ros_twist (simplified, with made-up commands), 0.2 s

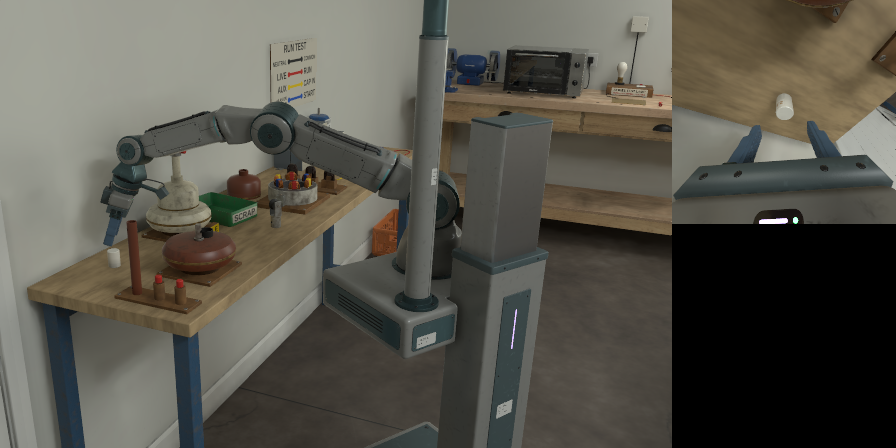R 574 571 81, 15 30 -94, -90 44 0, 65. Base. Camera -1015 1000 667, 78 -54 -33, -56 -83 2

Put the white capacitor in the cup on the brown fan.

twist: {linear: {x: 0.004, y: 0.001, z: -0.022}, angular: {x: 0.00, y: 0.00, z: 0.00}}
gripper: {position: 0.065}
cmd_vel: {linear: {x: 0.000, y: 0.000}, angular: {z: 0.00}}
